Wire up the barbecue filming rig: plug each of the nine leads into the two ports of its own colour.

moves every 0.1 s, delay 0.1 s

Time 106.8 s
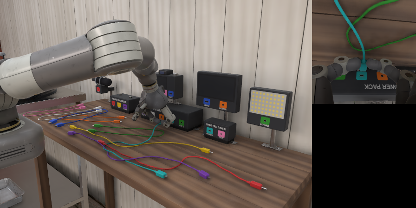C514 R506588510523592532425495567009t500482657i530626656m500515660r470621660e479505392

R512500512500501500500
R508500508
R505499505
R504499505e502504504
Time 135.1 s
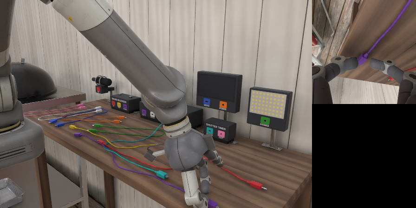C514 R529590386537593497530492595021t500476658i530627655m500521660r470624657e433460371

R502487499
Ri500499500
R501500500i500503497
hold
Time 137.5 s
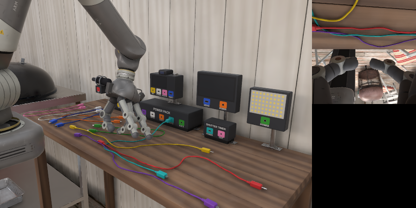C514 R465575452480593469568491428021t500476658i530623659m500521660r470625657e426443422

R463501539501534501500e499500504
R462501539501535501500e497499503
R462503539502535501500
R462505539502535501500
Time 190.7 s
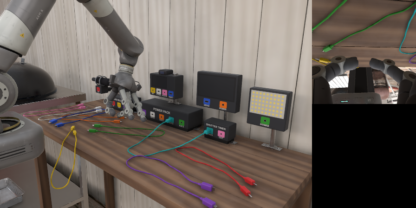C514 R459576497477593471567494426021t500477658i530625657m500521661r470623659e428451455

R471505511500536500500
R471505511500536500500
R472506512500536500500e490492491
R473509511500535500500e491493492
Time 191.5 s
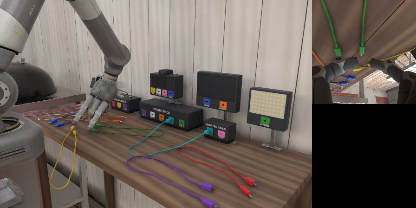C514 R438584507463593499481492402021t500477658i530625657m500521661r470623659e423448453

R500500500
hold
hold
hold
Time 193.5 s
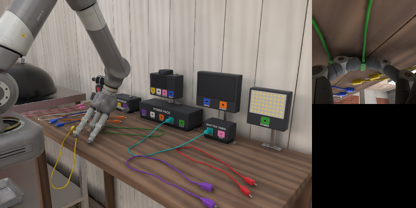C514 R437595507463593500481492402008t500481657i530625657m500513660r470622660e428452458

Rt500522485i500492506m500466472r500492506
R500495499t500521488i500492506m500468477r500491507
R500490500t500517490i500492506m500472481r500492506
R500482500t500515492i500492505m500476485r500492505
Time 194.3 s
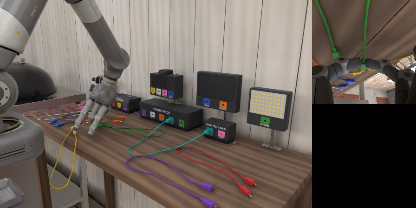C514 R437586507463593500481492402006t500483657i530606670m500512660r470605672e424449454

Ri500491504r500499500
Ri500493503r500499500
Ri500518489r500515490
Ri500524485r500523484
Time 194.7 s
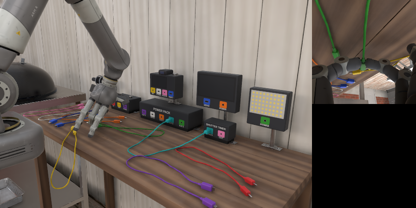C514 R437587507463593499481492402006t500483657i530597675m500512660r470601673e424449454

Ri500524484r500523483
Ri500514489
hold
hold
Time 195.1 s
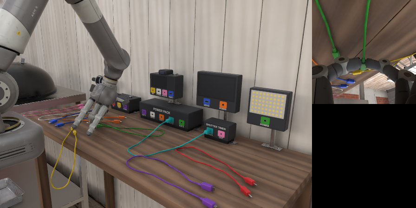C514 R437587507463593499481492402006t500483657i530625657m500512660r470625657e424449454

hold
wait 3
R503491499500496500500
R506483498500489500500
R512484497501479500500
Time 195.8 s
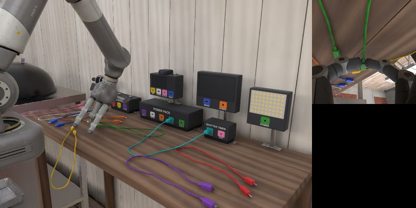C514 R438584507463593498486492401006t500483657i530624657m500512660r470625657e423448454

R518490497501469500500
R521494497500465500500
R521494496499465500500
R521494495500465500500
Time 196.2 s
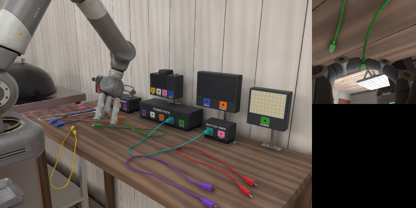C514 R446579505468593482532493406006t500483657i530624657m500512660r470625657e425450455

R521495496500464500500
R521495496500464500500e506504504
R520495496500465500500e504502501
R521495495500465500500
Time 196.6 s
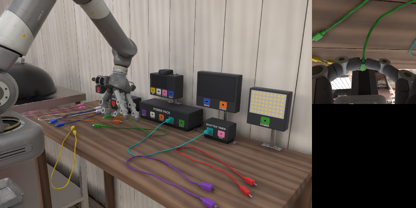C514 R456577502482593469577494437006t500483657i530624657m500512660r470625657e428452457

R520496496499465500500
R520497496499465500500
R520498496500465500500
R520498495500465500500
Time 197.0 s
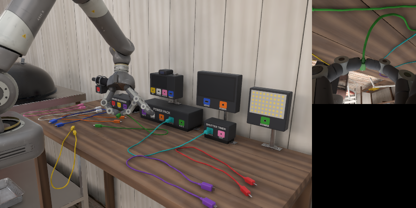C514 R466575500500593463599494487006t500483657i530624657m500512660r470625657e427451457

R520498496500465500500
R520499496500465500500
R521500495500465500500
R521501495500465500500
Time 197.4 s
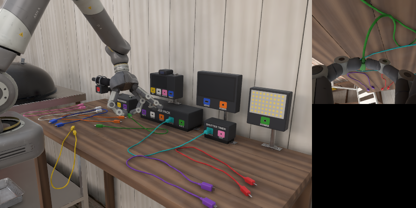C514 R475575498519593469591495540006t500483657i530624657m500512660r470625657e425449453

R520501495500465500500
R520502495500465500500
R520503495500465499500e500495482
R520504495500465499500
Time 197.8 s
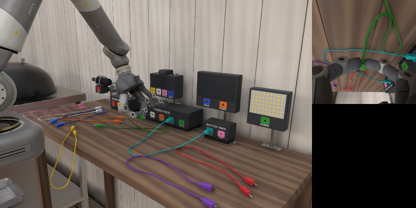C514 R485576496533593483556496582006t500483657i530624657m500512660r470625657e423446447

R520505495500465500500
R520505495500465500500
R521506495500466500500
R520507495500466500500
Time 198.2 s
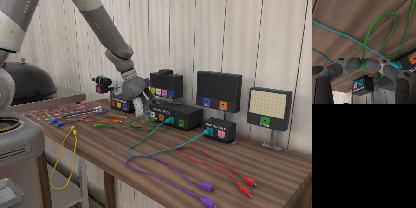C514 R494578495537593502505496600006t500483657i530624657m500512660r470625657e424444439

R519507495500468500500
R518507495500469500500
R518507496500471500500
R520509499500472500500
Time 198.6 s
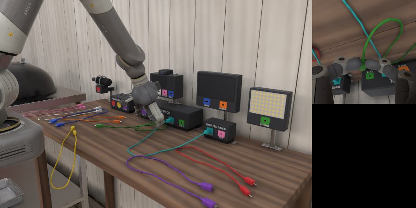C514 R502581493532593518457497590006t500483657i530624657m500512660r470625657e432446430

R525513505501472500500
R528514510501476500500
R524510514500487499500
R515505515
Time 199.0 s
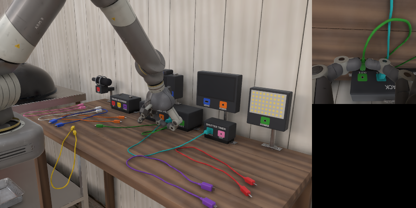C514 R513587496523593529427496568006t500483657i530624657m500512660r470625657e450457417

R505502509
hold
R500500499501500500500
hold
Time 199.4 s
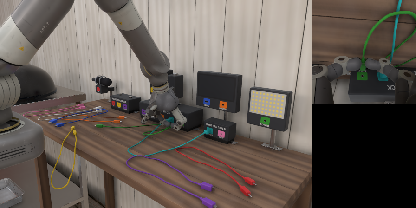C514 R516588499523593529426497568006t500483657i530624657m500512660r470625657e454460419

hold
R506500507501500501500
R511500513e514512500
R511500513e512511501
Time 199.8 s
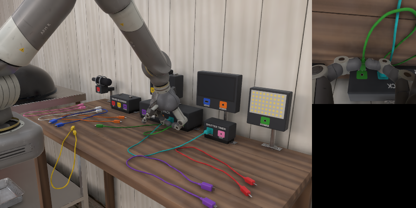C514 R517588501522593531426495567006t500483657i530624657m500512660r470625657e455461418

R508500508e507507503
R505499506e504504504
R505500505e503503504
R505500505e503503503
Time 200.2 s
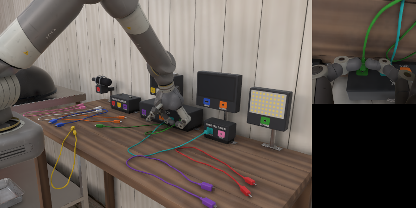C514 R521588505522593530426495567006t500483657i530624657m500512660r470625657e459465419

R504500504e503504502
R505500505e504504503
R506501507501499500500e504505504
R507501507
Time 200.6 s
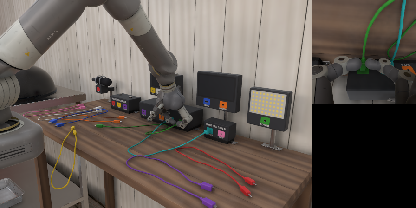C514 R522588506522593531426495567006t500483657i530624657m500513659r470625657e460466420

R508501508500499500500
hold
hold
R502500502r500504496
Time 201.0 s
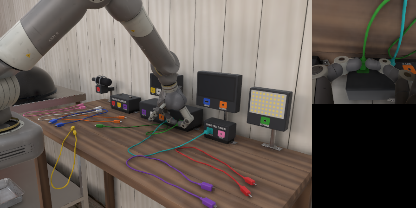C514 R523588507521593531425495566006t500483656i530624657m500513660r470626656e461467420

R500499501
R500499500
R500500500500501500500r500501498
Rr500499501
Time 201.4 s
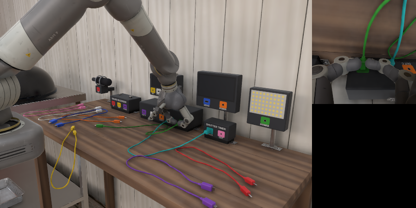C514 R523588507521593531425495566006t500483657i530624657m500512660r470629653e461467420

hold
Rt500508496m500485492r500501499
Rt500503499i500501499m500495498r500501500
Rt500499500i500501500m500501500r500501499
Rt500498500m500502500
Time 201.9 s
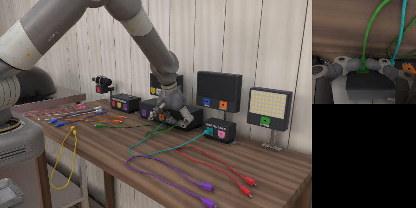C514 R523588507521592531425495566006t500483657i530624657m500512660r470627654e461467420

Rt500497500m500503500
R500500501t500496500i500499501m500503500
Rt500494500i500500501m500507499r500499500
Rt500496501i500501500m500505500r500499500
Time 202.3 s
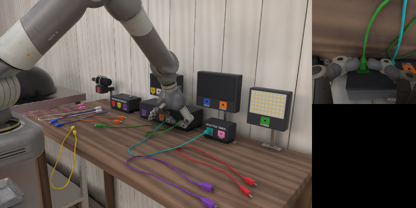C514 R523588507521593531425495566013t500480657i530624657m500516660r470627655e461467420

Rt500499501r500498502
Rr500497502
R500500499
R496498495r500500499
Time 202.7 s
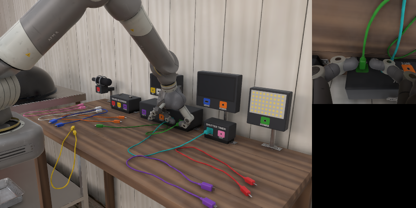C514 R523588507521592532425495566021t500477658i530624657m500521660r470625657e461467420

R489494489499502500500r500500499
R477484483499508500500r500502499
R467475480500516500500r500500501
R465480485500523501500r500501500
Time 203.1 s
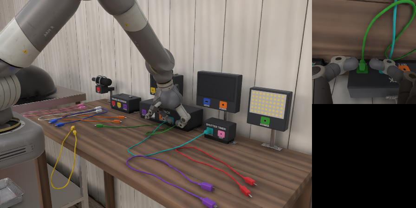C514 R518584503523593530429495570020t500477658i530625657m500521660r470624657e454460419

R469490492500529501500
R473496497500531501500
R474495498499530500500
R474495497499530500500
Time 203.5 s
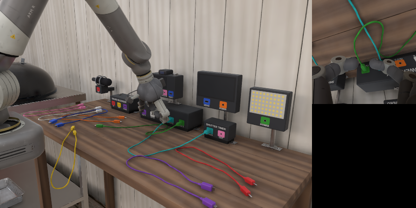C514 R504578498532593519463494593020t500477658i530625657m500521660r470625657e434447430

R474496499500532501500
R473497500500535501500e486497517
R475497503499536500500e493501518
R478497506499537500500e498504520
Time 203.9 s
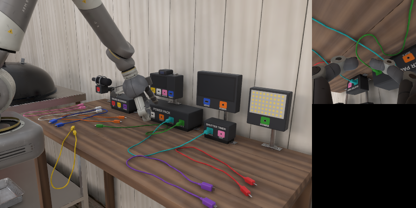C514 R492576497537593502512493599020t500477658i530625657m500521660r470625657e423444439

R479498509500537500500e503507521
R480498510500537500500
R481499511500537501500
R481499511500537501500
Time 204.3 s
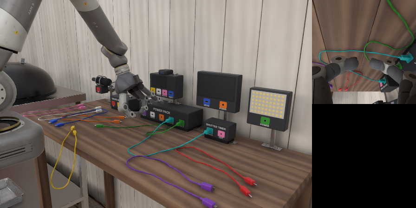C514 R483575500532593481564493576020t500477658i530625657m500521660r470625657e423446448

R482500510500537500500
R482500511500536500500
R482500511500536501500
R481501510500536501500
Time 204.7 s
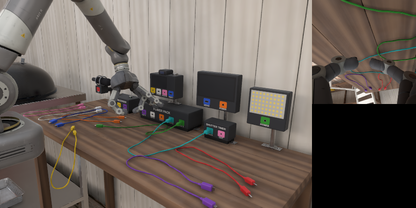C514 R474575504517593467596493529020t500477658i530625657m500521660r470625657e426451457

R482502510500536500500
R481502510500537500500
R481502510500537500500
R482502510500536500500e506505503
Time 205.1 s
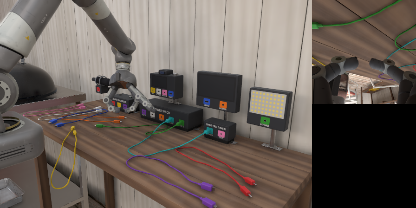C514 R465575509496593463596493472020t500477658i530625657m500521660r470625657e429455463

R481502510500536500500e506504500
R482503510500537500500
R482503510501537500500
R481504510501537500500
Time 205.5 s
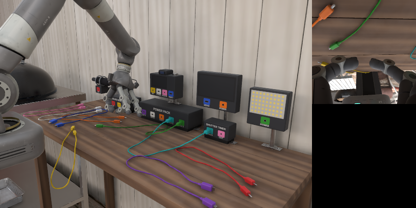C514 R456576514478593471565492425020t500477658i530625657m500521660r470625657e431457463

R480504510500536500500
R481504510500537500500
R481505510500537500500
R483507509500534500500
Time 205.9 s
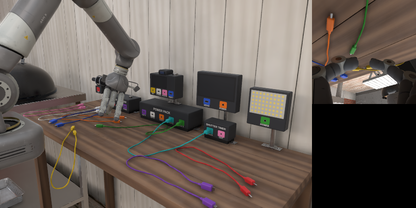C514 R447578519466593487514492401020t500477658i530625657m500521660r470625657e428454462

R488514506501522500500
R495520502501510500500
R499515500
hold
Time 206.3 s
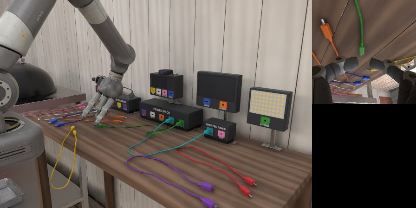C514 R442584522463593500478492403020t500477658i530625657m500521660r470625657e426453461

hold
R500499499500500500500
hold
R500500500
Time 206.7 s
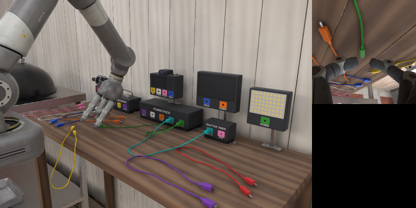C514 R442585522463593501478492403020t500477658i530625657m500521660r470625657e427454462

R500504500500499499500
R500512500500498498500
R500518500
R501519500500499499500
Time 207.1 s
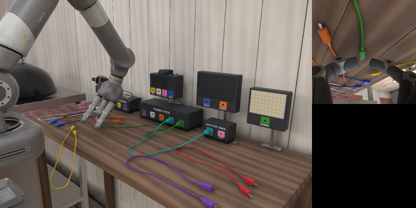C514 R442588522465594500479492402020t500477658i530625657m500521660r470625657e427454463

R501515499500499499500
R500511499
R500506500500500499500e504502501
hold
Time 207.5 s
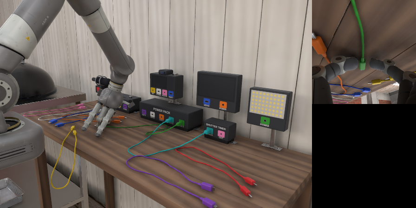C514 R442595522465594500480492402020t500477658i530625657m500521660r470625657e429457466

hold
Rt500499501
hold
Rt500504501m500495500
hold
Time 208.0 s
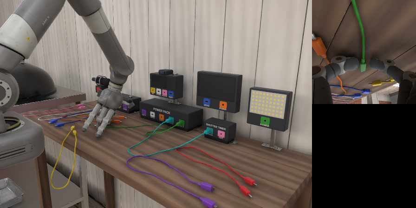C514 R442595522466594500480493402020t500478657i530625657m500521660r470625657e430457466

R500502499m500495500
Rt500504500m500495500
Rm500495500
Rt500499500m500499499
Rt500507496i500497503m500485491r500498502
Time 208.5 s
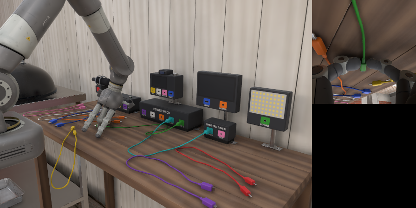C514 R442595522466594500480493402010t500482658i530625657m500515661r470625657e430457466

Rt500517489i500493506m500471479r500494505
Rt500524483i500493506m500463469r500491508
Rt500523484i500492506m500465471r500492507
R500498500t500525483i500492506m500463470r500492506
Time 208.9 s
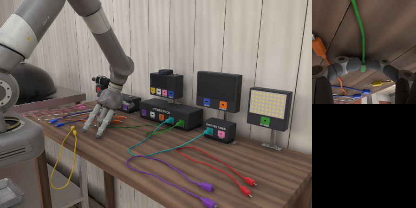C514 R442595522466594500480493402006t500483656i530620661m500512659r470620661e430457466

R500493500i500492506r500492506
R500486500i500492506m500463469r500494504
R500478500t500523484i500492505m500464470r500498502
R500479500t500520486i500492505m500467475r500497502
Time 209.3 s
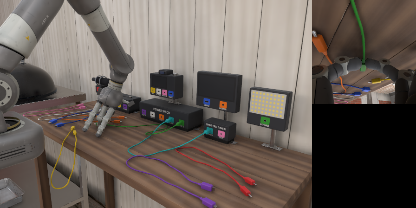C514 R442592522466594499480492402006t500484657i530612667m500513660r470608670e428456465

R500489500t500517489i500492505m500471480r500496502
Rt500514491i500492505m500476484
Rt500511494i500491505m500481488r500498501
Ri500495502r500498501
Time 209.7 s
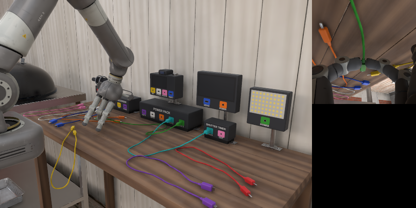C514 R442587522466594500480492402006t500483657i530603673m500512660r470603673e426454462

Ri500518488r500516489
Ri500524484r500519486
Ri500523483r500518486
Ri500514489r500512489
